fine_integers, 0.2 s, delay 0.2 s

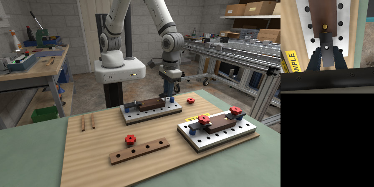R 522 188 96, 0 0 -100, -100 -5 0, 25. Base. Camera 1048 -112 404, -84 26 -47, 30 95 -1
52246,18783,9564,22797,-21576,26,2527,0,0,0

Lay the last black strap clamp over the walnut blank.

52261,18783,8646,22801,-21584,29,0,7,0,0
